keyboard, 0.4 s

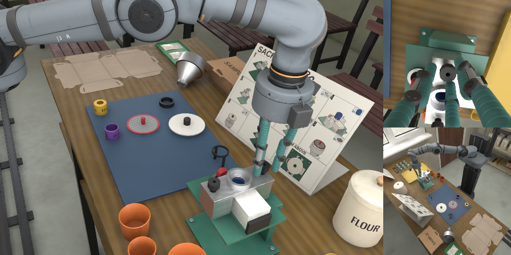R 183 489 536, 0 100 0, 98 0 -19, 33. Base. Camera 710, 4 60 80, 100 -7 0

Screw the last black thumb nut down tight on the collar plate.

> q46
